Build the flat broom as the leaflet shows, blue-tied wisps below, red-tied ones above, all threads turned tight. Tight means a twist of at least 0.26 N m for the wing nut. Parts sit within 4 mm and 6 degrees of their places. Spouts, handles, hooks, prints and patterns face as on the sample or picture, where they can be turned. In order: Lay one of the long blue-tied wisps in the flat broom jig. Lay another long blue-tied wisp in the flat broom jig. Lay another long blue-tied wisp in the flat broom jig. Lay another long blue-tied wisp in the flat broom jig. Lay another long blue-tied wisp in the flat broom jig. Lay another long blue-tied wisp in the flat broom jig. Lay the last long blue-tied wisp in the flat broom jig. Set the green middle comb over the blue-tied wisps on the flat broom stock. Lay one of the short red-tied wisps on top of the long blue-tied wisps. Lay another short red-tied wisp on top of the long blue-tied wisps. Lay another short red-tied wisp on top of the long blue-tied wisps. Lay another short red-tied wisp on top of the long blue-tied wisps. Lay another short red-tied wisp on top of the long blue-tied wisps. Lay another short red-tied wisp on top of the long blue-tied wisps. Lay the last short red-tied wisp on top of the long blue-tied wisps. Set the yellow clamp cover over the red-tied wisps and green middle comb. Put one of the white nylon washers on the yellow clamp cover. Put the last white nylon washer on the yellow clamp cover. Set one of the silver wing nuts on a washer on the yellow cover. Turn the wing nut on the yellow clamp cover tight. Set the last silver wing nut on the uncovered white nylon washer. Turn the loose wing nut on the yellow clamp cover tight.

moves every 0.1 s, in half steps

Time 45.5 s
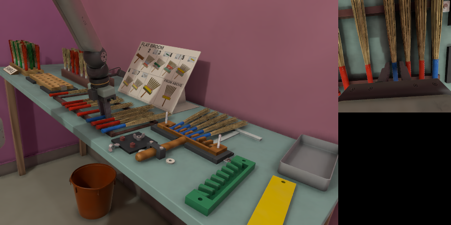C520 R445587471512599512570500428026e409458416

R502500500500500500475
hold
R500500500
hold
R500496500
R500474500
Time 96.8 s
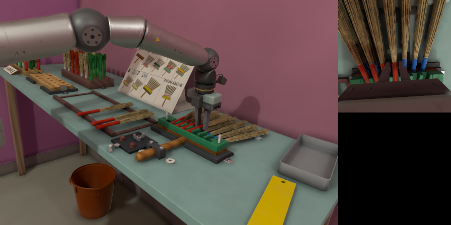C520 R533582452506600506570500428023e451506406

hold
hold
R500496500
R498476498
R492454499
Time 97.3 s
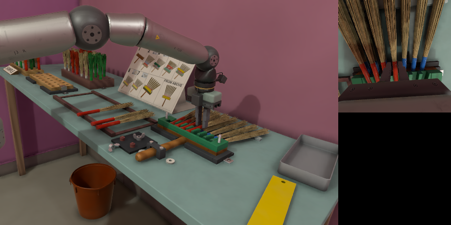C520 R532579452506600506570500428019e451505406

R471438507
R446436517502500500507
R419456526502500498500e457396483
R405486528502500498500
R400500531
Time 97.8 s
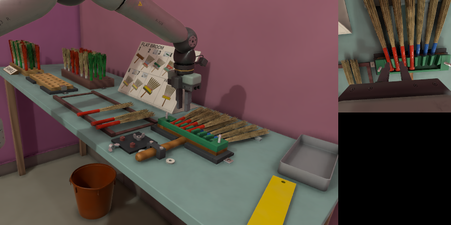C520 R513568458508599507570500428026e441481402

R398502533502500500500
R398504533
R400504531502500500500
R400504533
R400504533502500498500
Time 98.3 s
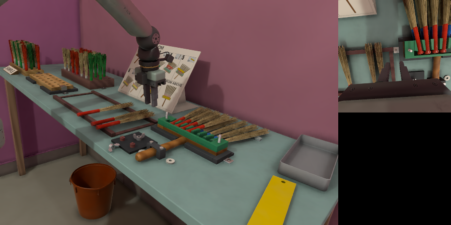C520 R484569467509599509570500428026e427465405

R400504531
R400502531
R400504533502500500500
R400504533
R400502531502500500500
